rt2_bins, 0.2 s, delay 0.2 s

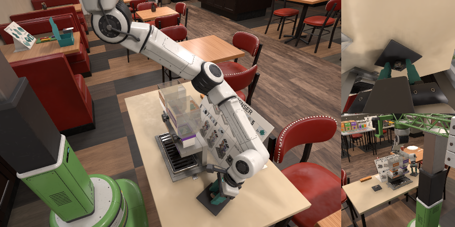R 536 -350 794, -40 15 -90, -35 -94 0, 43. Base. Camera 313 -696 1549, 18 75 -63, 95 -30 -9

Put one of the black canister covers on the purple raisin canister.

0 128 128 128 128 128 128 218 128 128 128
